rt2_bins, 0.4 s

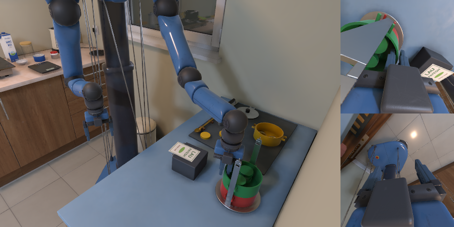R 270 -170 79, 0 0 -100, 0 -100 0, 94. L 678 232 102, 0 1 -100, -67 -75 -1, 15. Base. Camera 1140 -186 716, -78 32 -53, 37 93 3

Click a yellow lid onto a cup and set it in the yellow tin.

0 128 128 128 128 128 128 0 119 131 167 128 128 130 215 128 128 128
